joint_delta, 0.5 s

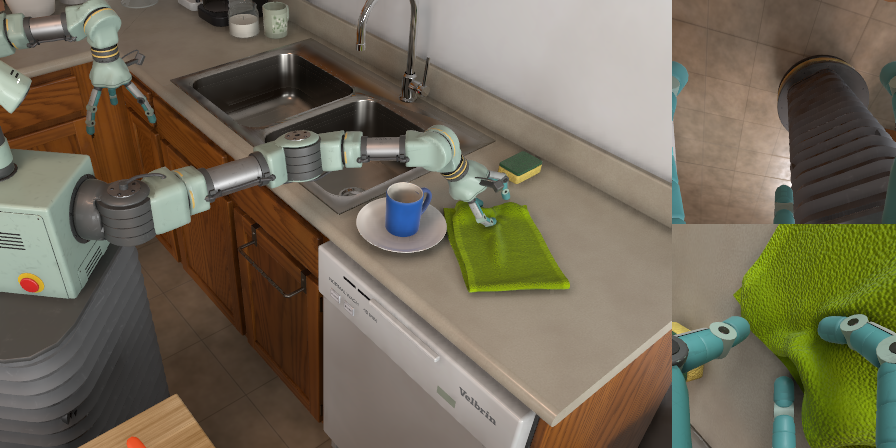R joints 87 44 81 47 98 69 -46, 378 -912 34, 26 -60 -75, -29 70 -66, 58, tips 0 -37 147, 32 19 146, -32 18 147. L joints 112 9 -91 82 -108 117 -56, 489 -14 130, 0 0 -100, 0 -100 0, 142, tips 0 82 147, 71 -41 147, -71 -41 147. Torso joints 285. Camera -857 -703 936, 78 9 -62, 12 -99 1

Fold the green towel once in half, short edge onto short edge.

R494499508509506498490478t500512497i487493497m513493497 L500500500500500500500500
